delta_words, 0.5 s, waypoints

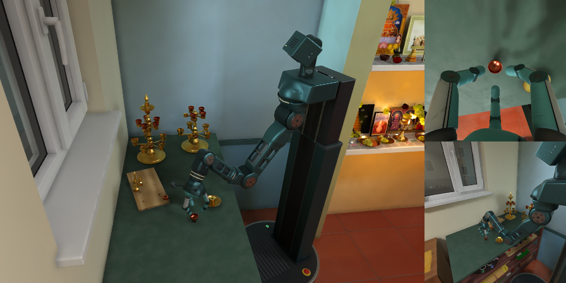R -49 940 994, 0 100 1, 61 -1 80, 44, tips 0 -30 153, 26 15 152, -26 15 152. Base. Camera 1019, 2 51 86, 100 -3 0

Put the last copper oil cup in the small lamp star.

R left 1 down 30 tipaway 0 open 1t500500500i500500501m499500500 B500500500
